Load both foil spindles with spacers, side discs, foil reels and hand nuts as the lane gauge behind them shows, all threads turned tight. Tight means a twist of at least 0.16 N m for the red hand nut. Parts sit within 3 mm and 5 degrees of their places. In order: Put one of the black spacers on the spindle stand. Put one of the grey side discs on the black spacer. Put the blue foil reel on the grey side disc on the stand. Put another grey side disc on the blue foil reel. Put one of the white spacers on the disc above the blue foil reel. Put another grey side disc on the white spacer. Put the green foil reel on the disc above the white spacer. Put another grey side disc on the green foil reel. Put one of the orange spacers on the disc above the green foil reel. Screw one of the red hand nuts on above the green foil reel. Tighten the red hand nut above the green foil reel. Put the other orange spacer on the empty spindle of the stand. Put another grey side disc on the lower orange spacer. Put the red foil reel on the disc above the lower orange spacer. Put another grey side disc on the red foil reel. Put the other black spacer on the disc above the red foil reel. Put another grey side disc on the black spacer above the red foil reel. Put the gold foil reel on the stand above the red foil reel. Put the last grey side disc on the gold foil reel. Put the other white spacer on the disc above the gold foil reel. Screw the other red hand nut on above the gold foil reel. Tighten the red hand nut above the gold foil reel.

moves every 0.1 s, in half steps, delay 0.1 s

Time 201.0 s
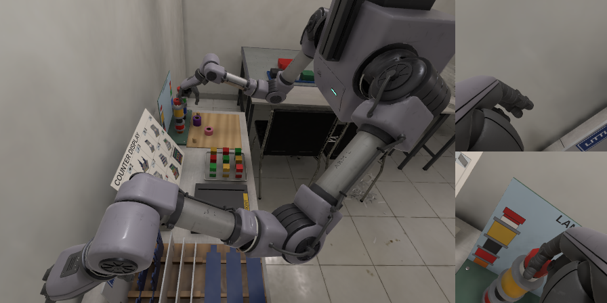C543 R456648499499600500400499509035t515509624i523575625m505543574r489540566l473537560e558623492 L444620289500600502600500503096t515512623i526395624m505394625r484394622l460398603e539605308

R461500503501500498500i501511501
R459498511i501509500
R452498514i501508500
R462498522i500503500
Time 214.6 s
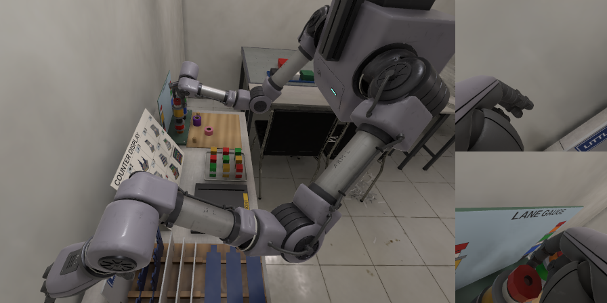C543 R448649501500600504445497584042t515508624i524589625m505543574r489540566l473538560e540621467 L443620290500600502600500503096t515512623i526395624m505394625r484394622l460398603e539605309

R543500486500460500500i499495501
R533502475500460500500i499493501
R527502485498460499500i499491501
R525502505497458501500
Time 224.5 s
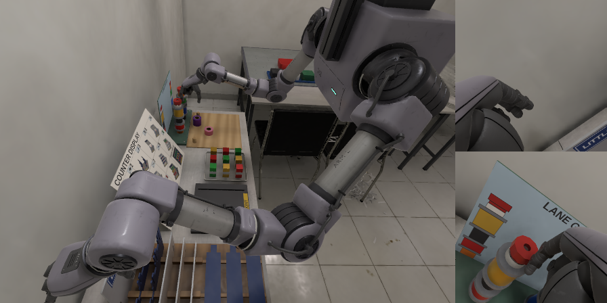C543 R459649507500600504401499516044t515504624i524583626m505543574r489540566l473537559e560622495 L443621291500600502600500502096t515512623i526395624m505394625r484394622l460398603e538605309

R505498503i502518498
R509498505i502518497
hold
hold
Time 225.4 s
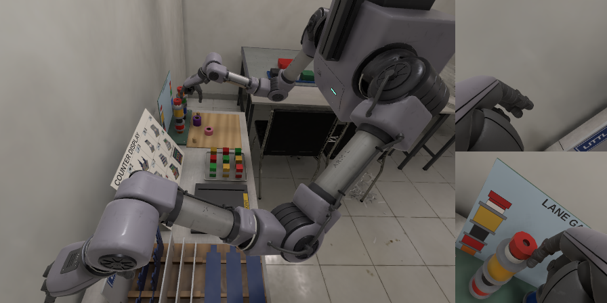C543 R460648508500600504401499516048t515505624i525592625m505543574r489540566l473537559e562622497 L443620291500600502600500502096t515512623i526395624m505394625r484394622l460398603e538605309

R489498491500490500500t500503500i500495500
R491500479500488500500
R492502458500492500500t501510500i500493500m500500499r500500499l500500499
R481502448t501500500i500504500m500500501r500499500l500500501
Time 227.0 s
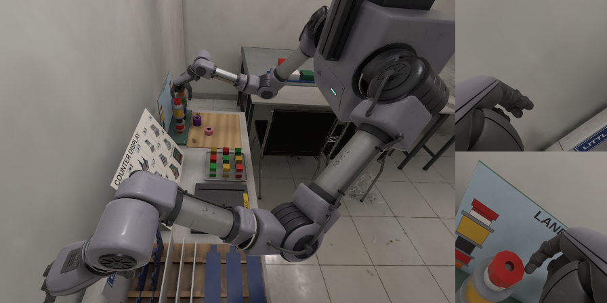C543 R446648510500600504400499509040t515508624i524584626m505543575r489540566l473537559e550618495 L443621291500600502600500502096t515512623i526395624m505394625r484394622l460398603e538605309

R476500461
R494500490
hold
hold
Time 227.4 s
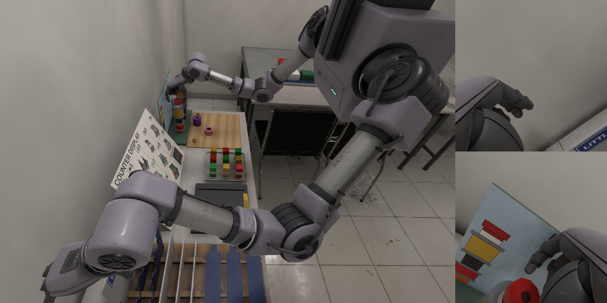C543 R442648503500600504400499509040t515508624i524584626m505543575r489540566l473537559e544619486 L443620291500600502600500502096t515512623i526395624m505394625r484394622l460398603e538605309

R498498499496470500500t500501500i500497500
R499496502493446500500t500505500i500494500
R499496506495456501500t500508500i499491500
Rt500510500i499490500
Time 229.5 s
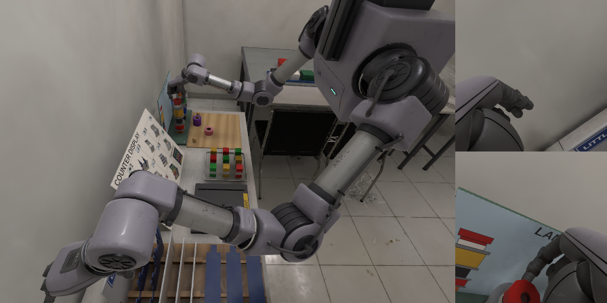C543 R442648504499600500410499544020t509520623i522567625m505544564r488542557l473539552e543620480 L443620291500600502600500502096t515512623i526395624m505394625r484394622l460398603e538605309

hold
Rt515524495r500501500l500501500
Rt511518497i498483494
R496498491t504506499i499494498r500499500
Rt500500499i500501500r500499500l500499500
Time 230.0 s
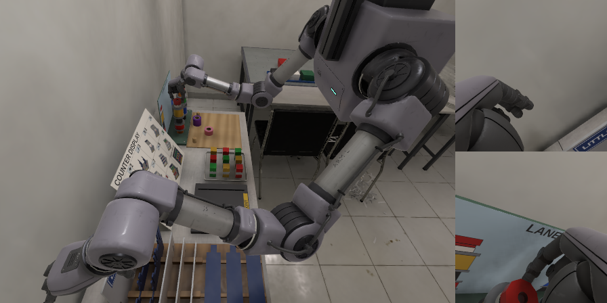C543 R442648504499600501415499552020t508519624i522566625m505545563r488543556l472540551e541620478 L443621291500600502600500502096t515512623i526395624m505394625r484394622l460398603e538605309

Rt501499500
R496496495
R498484496t502500501i500501500
R502472501t502499500i500502500
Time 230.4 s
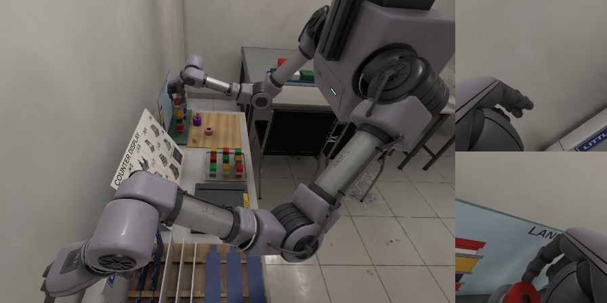C543 R442647503499600500415499553025t507516623i522568625m505545563r488542556l472539551e541620477 L443620291500600502600500502096t515512623i526395624m505394625r484394622l460398603e538605309

R514464512494498503500t504496500i501509500m500499503r500499503l500499502
R532466525485492505500t505493500i501512500m500499507r500499505l500499505
R551480539478486510500t504492501i501512500m500498507r500499505
R558502543475484511500t503496501m500500506r500499506l500499505
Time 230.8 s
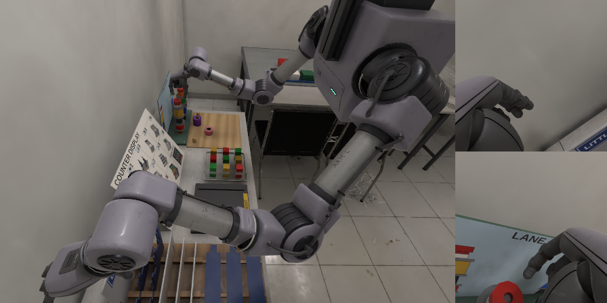C543 R446640506496600493413500550034t512511624i523578626m505543568r488541560l473538554e544620484 L443620291499600502600500502096t515512623i526395624m505394625r484394622l460398603e538605309

R548532532480488507500t502499500m500500505r500499505l500499504
R527556518488492505500
R510570503494496503500t501501500r500500502
R503568499
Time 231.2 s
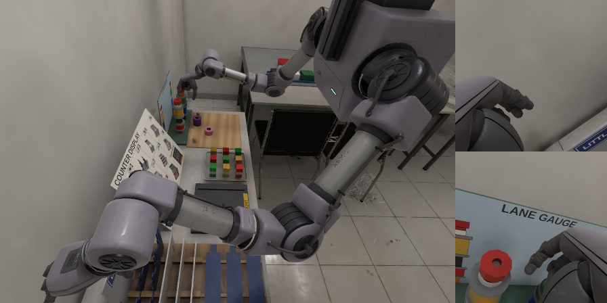C543 R454648512492598481410500543039t514509624i524583626m505543574r489540565l473537559e559619501 L443620291500600502600500502096t515512623i526395624m505394625r484394622l460398603e538605309

R499542490
R495518481
R501504482
R510500487
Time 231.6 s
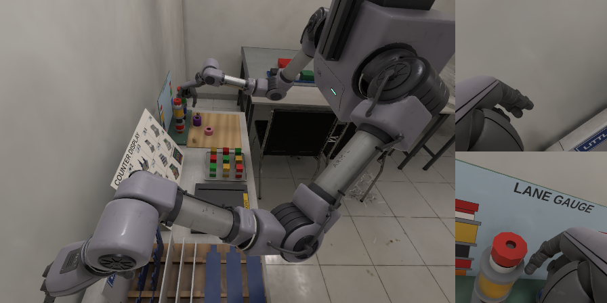C543 R454656509491598481409500542038t515509624i524583626m505543574r489540566l473537559e561621497 L443620291499600502600500502096t515512623i526395624m505394625r484394622l460398603e538605309

R517500491
R517500491
R515498502
R515494511i500499500
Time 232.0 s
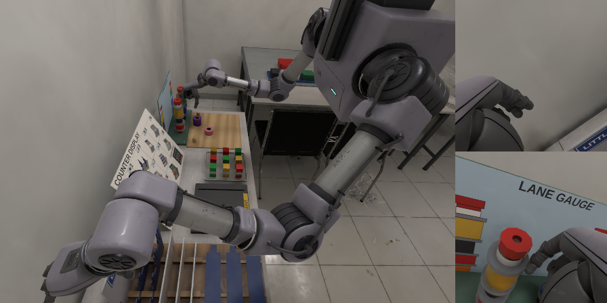C543 R457656507491598481410500543038t515509624i524583626m505543574r489540566l473537559e563622497 L443620291500600502600500502096t515512623i526395624m505394625r484394622l460398603e538605309

R509472512
R503448506
R489432498504500498500
R475430491509500496500
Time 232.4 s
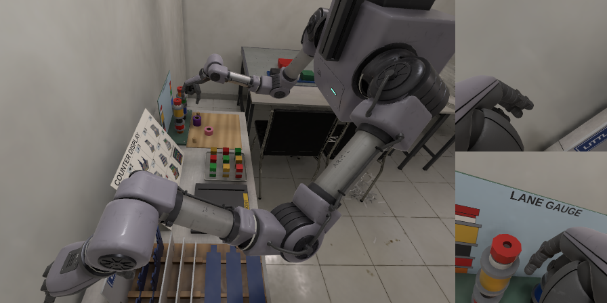C543 R458648509491598481410500543038t515509624i524583626m505543574r489540566l473537559e565620501 L443620291500600502600500502096t515512623i526395624m505394625r484394622l460398603e538605309

R444454477518500492500
R422484467527500490500
R428512465524500491500
R452530475516500493500
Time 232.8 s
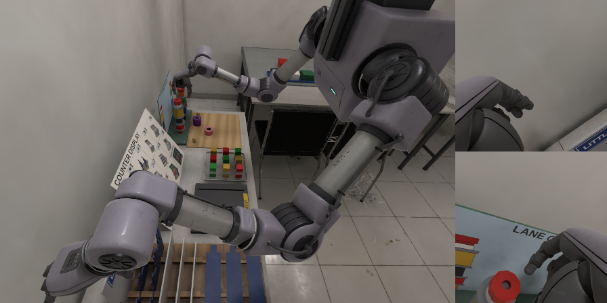C543 R447641505497600495410499543038t515509624i524583626m505543574r489540566l473537559e549620490 L443620291499600502600501502096t515512623i526395624m505394625r484394622l460398603e538605309

R482538492509500496500
R492534498
R498524499
hold
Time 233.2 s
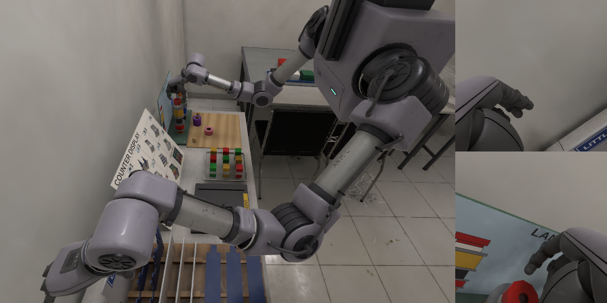C543 R442647503499600500410499543038t515509624i524583626m505543574r489540566l473537559e543620480 L443620291500600502600500502096t515512623i526395624m505394625r484394622l460398603e538605309

hold
hold
R512500495t500499500i500501500
R524500495500496500500
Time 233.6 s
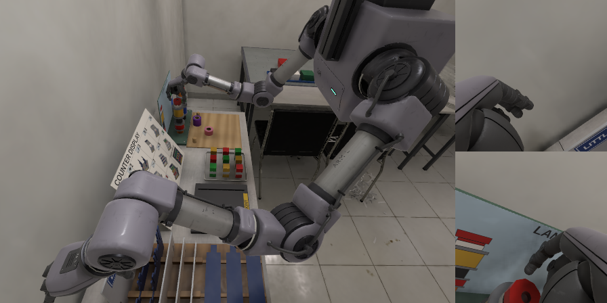C543 R443648503499600500410499543038t515509624i524583626m505543574r489540566l473537559e543620480 L443620291499600502600500502096t515512623i526395624m505394625r484394622l460398603e538605309

R528502507500484500500
R529502526500470500500i500501500
R536502534500462500500
R545502530500460500500
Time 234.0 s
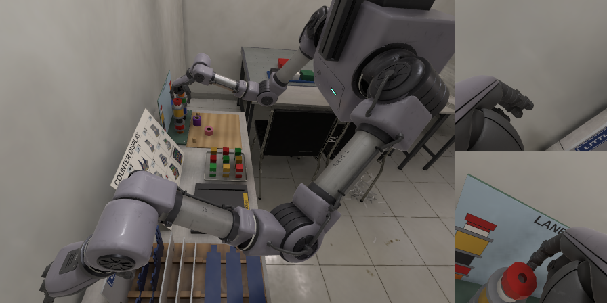C543 R448648506499600500404499529041t515509624i524587625m505543574r489540566l473537559e549622486 L443620291499600502600500502096t515512623i526395624m505394625r484394622l460398603e538605309

R547502506498468499500i499495500
R544502479498478499500i499492500
R526504455498488499500i499492500
R507504432i498486501
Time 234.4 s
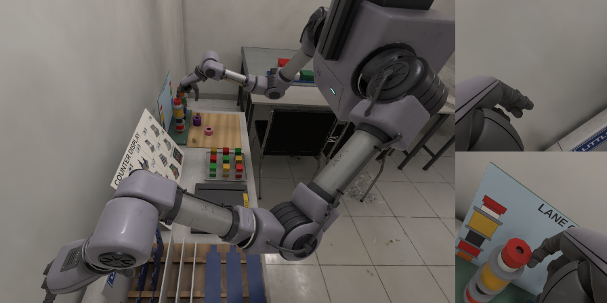C543 R457648509499600502401499512045t515508624i525594625m505543574r489540566l473537559e559620498 L443621292499600503600501502096t515512623i526395624m505394625r484394622l460398603e538605309

R475506423i498483501
R449508420i498481501
R436510422i498485500
R498506478497500501500t500499500i499496499 B500500500
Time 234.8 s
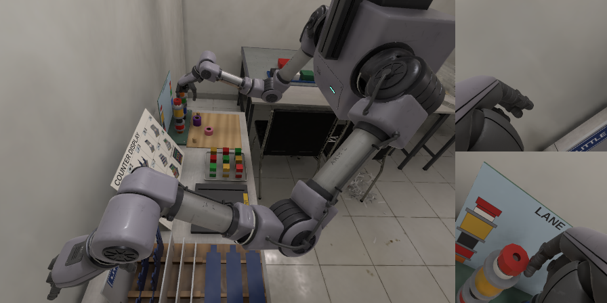C543 R452647509500600506402499518035t515508624i523575626m505543574r489540566l473537559e555622490 L443622294500600503600500502096t515512623i526395624m505394625r484394622l460398603e538605310

Ri501508500
Ri501510500
Ri500505500
Ri501506500
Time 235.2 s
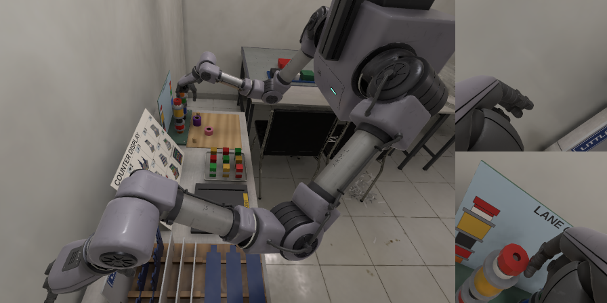C543 R454647508500600507402498521038t515507624i523578625m505543574r489540566l473537559e555622490 L443621292500600503600500502096t515512623i526395624m505394625r484394622l460398603e538605309

Ri501508500
R495504481i501508500
R496504484i501509500
R496504486i501510500
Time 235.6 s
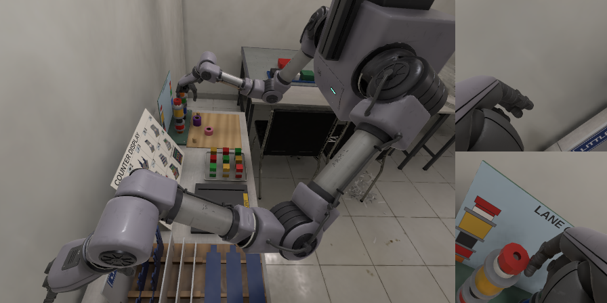C543 R454647508500600506402499520039t515507624i523580625m505543574r489540566l473537559e555622491 L443621292500600503600500502096t515512623i526395624m505394625r484394622l460398603e538605309

Ri501511500
R497502489i501512500
R496502491i501512500
R496502491i501513499
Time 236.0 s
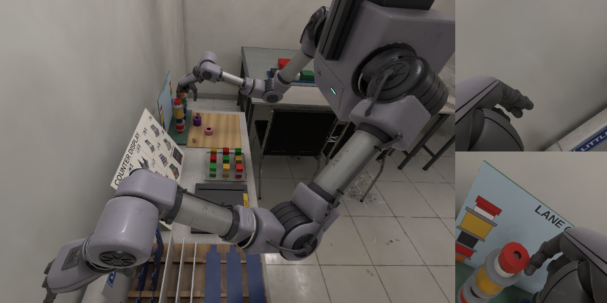C543 R454647508500600506402499519040t515507624i524582626m505543574r489540566l473537559e556622492 L443621292500600503600500502096t515512623i526395624m505394625r484394622l460398603e538605309

R497500494
R497500494i501513499
R497500498
R501500507i501512499
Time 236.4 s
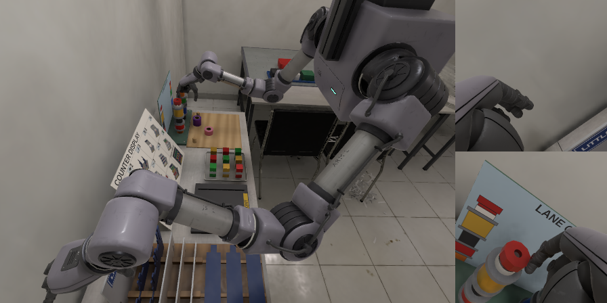C543 R455647509500600505402499519041t515507624i524585626m505543574r489540566l473537559e556622493 L443621292500600502600500502096t515512623i526395624m505394625r484394622l460398603e538605309

R502500513
R500498509
Ri499495500
Ri499491501
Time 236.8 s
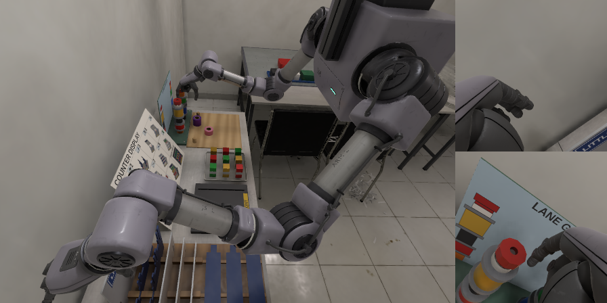C543 R455647510499600505402499518047t515507624i525596625m505543574r489540566l473537559e557621495 L443620291500600502600500502096t515512623i526395624m505394625r484394622l460398603e538605309

Ri499491501
hold
hold
R497504498i500499500
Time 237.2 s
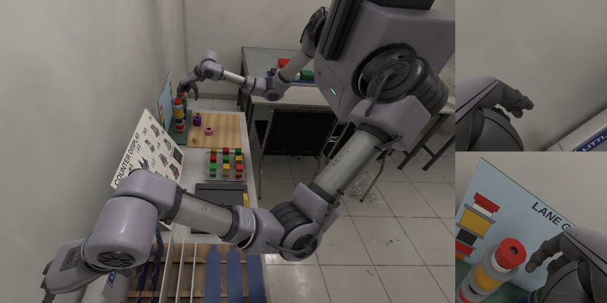C543 R455647510500600505402499518042t515507624i524586626m505543574r489540566l473537559e557621495 L443620291500600502600500502096t515512623i526395624m505394625r484394622l460398603e538605310

R497506494t501508500i500491500m500500499r500500499l500500499
R508506482500492500500t501501500i500498500m500500501r500500501l500500501
R521504471500482500500t501507500i500493500m500501500r500500499l500501500
R518504457500484500500t500497500i501504500m500500501r500500501l500500501
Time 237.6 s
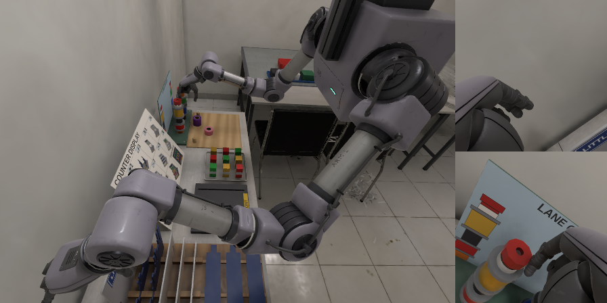C543 R456648508499600505401499514036t515511624i524581626m505543574r489540566l473537559e558621494 L442620292499600502600500502096t515512623i526395624m505394625r484394622l460398603e538605310

R503504442i501505500
R477502448i501510500
R454502467i501512500
R445500496i501513500
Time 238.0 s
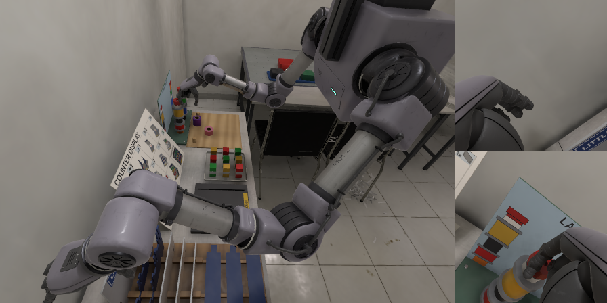C543 R456649498499600505400499509036t515509624i523577626m505543574r489540566l473537560e558624488 L443620291500600502600500502096t515512623i526395624m505394625r484394622l460398603e538605310

R447498525i501514499
R452496535i501509499
R456496533
R471498515i500497500
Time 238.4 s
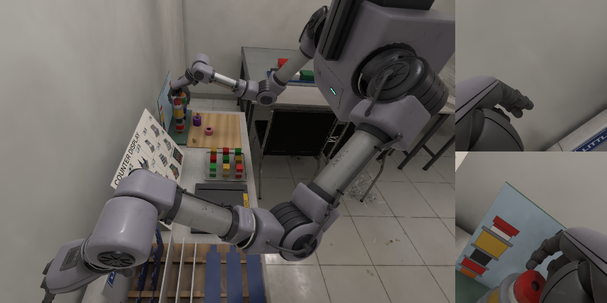C543 R445648502499600505400499509043t515508624i524590625m505543574r489540567l473537560e548621485 L443620292499600502600500502096t515512623i526395624m505394625r484394622l460398603e538605310

Ri499494501
hold
Ri500497500
R500500500500496500500t500499500i500499500
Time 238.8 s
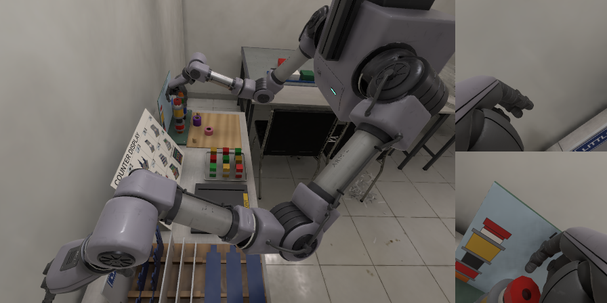C543 R443648503499600505400499509041t515508624i524585626m505543574r489540567l473537560e545619486 L443620292500600502600500502096t515512623i526395624m505394625r484394622l460398603e538605310

R499500502497474498500t500503500i500496500
R499498502490450497500t500506500i499493500
R498496503491456500500t500510500i499490500
R499498502496480500500t500510500i499489500
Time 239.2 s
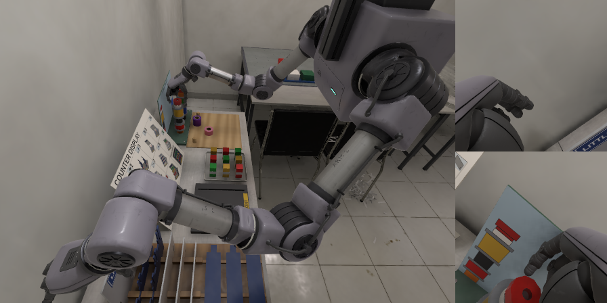C543 R442648503500600501401500487034t515512624i523580626m505543574r489540567l473537560e544617491 L443620292500600502600500502096t515512623i526395624m505394625r484394622l460398603e538605309

Rt500508500i499489500
Rt500508500i499489500
Rt501500499i500496499r500500499
Rt501510498i499488497m500500498r500500497l500500498
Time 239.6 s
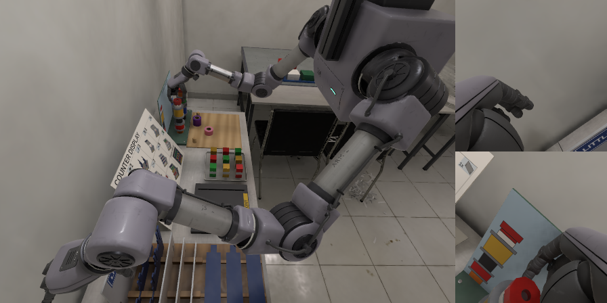C543 R442648503500600500402500482023t515519625i523571627m505543574r489540567l473537560e543616493 L443620292499600502600500502096t515512623i526395624m505394625r484394622l460398603e538605310

Rt502519495i499480493m500500497l500500497
R502500501500506500500t502522495i498477492m500500497r500500497
R502500501500542500500t502524494i498474491m500500497r500500497l500500497
R503500502500580500500t503524494m500500497r500500497
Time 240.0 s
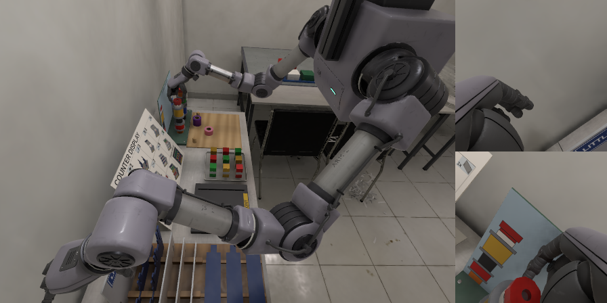C543 R442648503500600500401500487021t514520624i523570626m505543571r489540563l473537557e544616493 L443620291499600502600500502096t515512623i526395624m505394625r484394622l460398603e538605310

R504500500502568501500t504521495i498477493m500500497r500500497l500500498
R502500501502530501500t508522495i498476492m500500497r500500497l500500498
Rt511522495i498475492m500500497l500501498
Rm500500497r500501497l500501498
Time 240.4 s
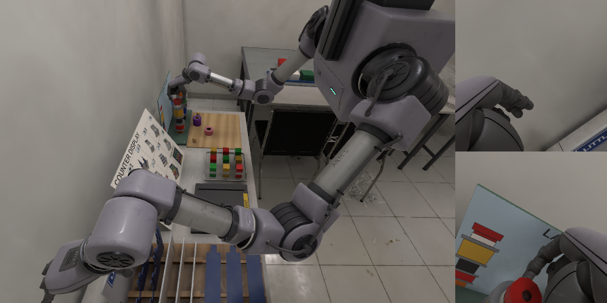C543 R443648503499600500403499524019t509522623i522569625m505543568r489540559l473537554e544620485 L443620291499600502600500502096t515512623i526395624m505394625r484394622l460398603e538605310

R502500501501504498500t512523495m500500497l500501498
R502500501501532498500
R502500501500562500500i498475491m500501498r500501499l500501499
R502500497500554500500
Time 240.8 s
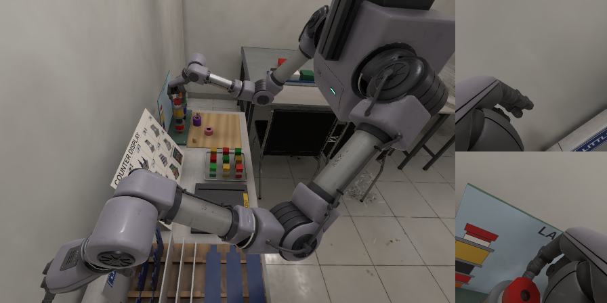C543 R443648504500600501407499537019t510522624i522569626m505543564r488541557l473539552e544620483 L443620292499600502600500502096t515512623i526395624m505394625r484394622l460398603e538605310

R498500492500524500500
R498500492t513521494m500501499r500501499l500501499
hold
R498500492498496499500t515522494
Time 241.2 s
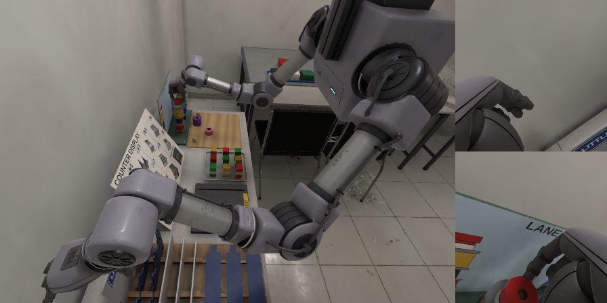C543 R443648504499600501415499552018t509523624i522568625m505545563r488542556l472540551e542620478 L443621292500600502600500502096t515512623i526395624m505394625r484394622l460398603e538605310

R498502492498460499500
R497502494498418499500
R496502491498396499500
R496502486496388500500
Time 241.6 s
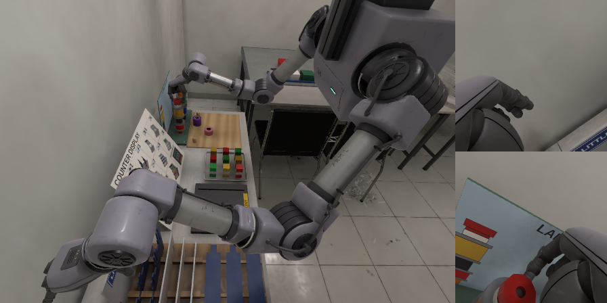C543 R443648505500600502402500518020t519522624i522569626m505545563r488543555l472540551e544620484 L443621292500600503600500502096t515512623i526395624m505394625r484394622l460398603e538605310

R498502483496386500500t502522494
R500502484496392500500
R503502486496426500500
R507500488496468500500
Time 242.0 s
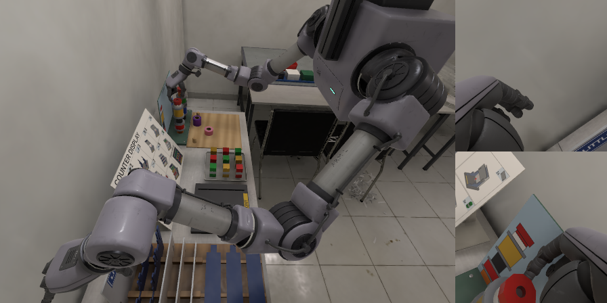C543 R441648504499600501416500446020t515522624i522569626m505545563r488543555l472540551e539611497 L442620292499600502600501502096t515512623i526395624m505394625r484394622l460398603e538605309

hold
hold
Rt507517496i498479493
Rt503507499i499492498
Rt500499500i500501500
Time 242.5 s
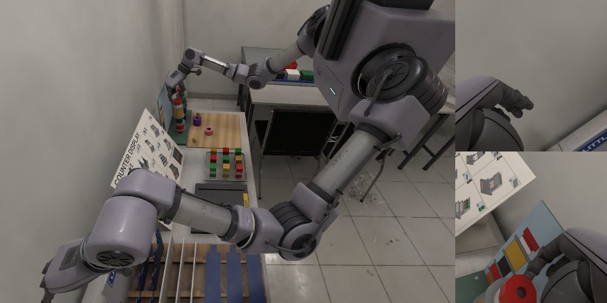C543 R441648504499600500420499441020t514522624i522569626m505545563r488543555l472540551e537609499 L442620292499600502600501502096t515512623i526395624m505394625r484394622l460398603e538605310

hold
R507500495494506499500t501499500
R503500499489514499500i500499500
R501502503485522498500t501498500i500501500
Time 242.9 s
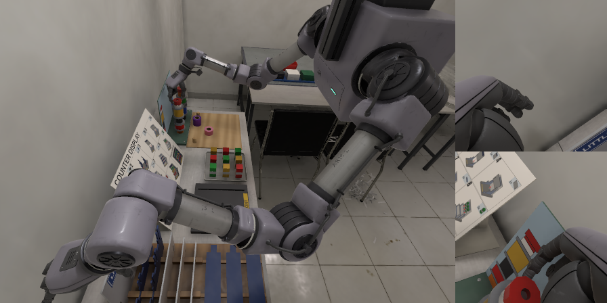C543 R442648503500600498418499443024t513520624i523573626m505545563r488543555l472540551e538609499 L443620291499600502600500502096t515512623i526395624m505394625r484394622l460398603e538605309

R502502504483528497500t501495500i500504500m500499503r500499503l500499502
R501502505481530496500t502491500i501509499m500499506r500498506l500499504
R501502505480532498500t501490500i501510499r500498508l500499505
R501502505480532498500t501490500i501510500m500500506l500499505
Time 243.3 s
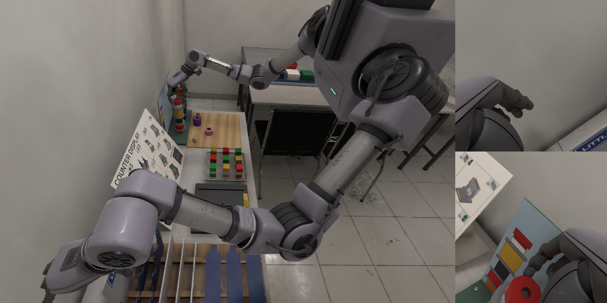C543 R442648504501599485408495461033t515513624i523579626m505544567r488541560l473539554e541610501 L443620291500600502600500502096t515512623i526395624m505394625r484394622l460398603e538605310

R502502504480532498500t500492500i501508500m500500506r500499504l500499504
R502502504480530498500r500500503l500499503
R502502504481532496500r500500502
R502502504481532496500m500500501
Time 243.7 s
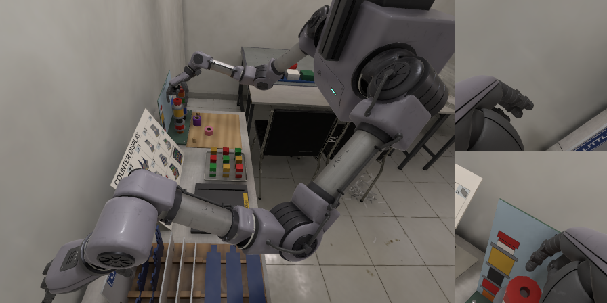C543 R443649504497596472402492484047t515504624i524589625m505544573r489540565l473538559e546612503 L443620292500600502600500502096t515512623i526395624m505394625r484394622l460398603e538605310

R502504504480532498500l500500501
R502504504480530498500
R503504502480530498500
R503502502481532496500
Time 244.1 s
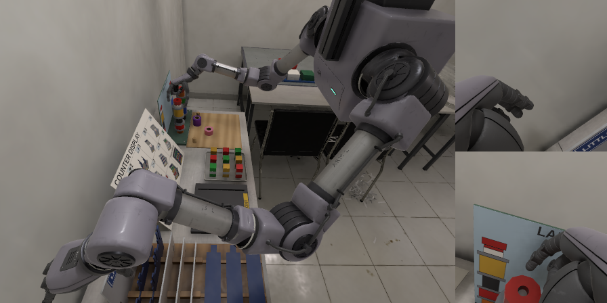C543 R443649504491591460400494508048t515503624i524589625m505544574r489540566l473538560e550613505 L443620292500600502600500502096t515512623i526395624m505394625r484394622l460398603e538605310

R503502502483532497500
R503504502483530497500
R503506502480530498500
R503506502480532498500
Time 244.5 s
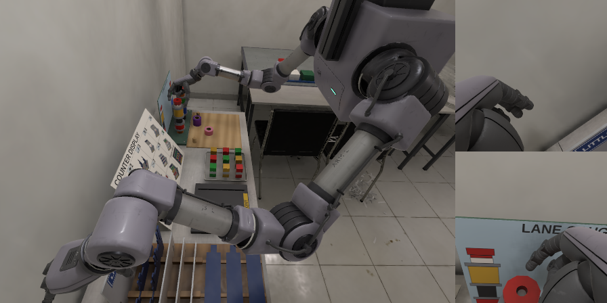C543 R443650504483586451405499531048t515503624i524589625m505544574r489540566l473538560e555615505 L443620291500600502600500502096t515512623i526395624m505394625r484394622l460398603e538605310

R504506500481532496500
R504514500485528498500
R503522499488526500500
R503532499490522501500
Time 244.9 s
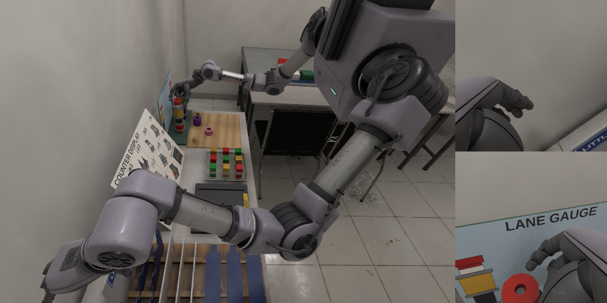C543 R444651504473579445414505550048t515503624i524589625m505544574r489540566l473538560e559617503 L443620292499600502600500502096t515512623i526395624m505394625r484394622l460398603e538605310

R503532499494518503500
R502520501
hold
hold
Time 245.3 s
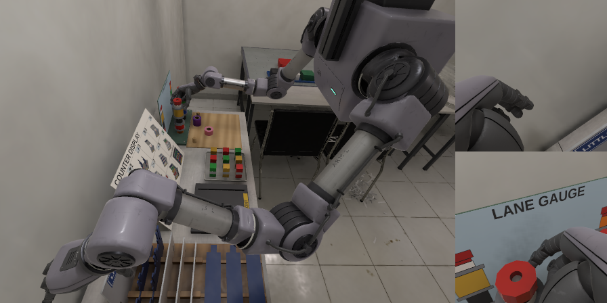C543 R444657504466577445419506559048t515503624i524589625m505544574r489540566l473538560e561620499 L443620291500600502600500502096t515512623i526395624m505394625r484394622l460398603e538605310

hold
Rt500504500i499495500
Rt500507500i499492500
Rt500510500i499489500
Rt500511500i499493500
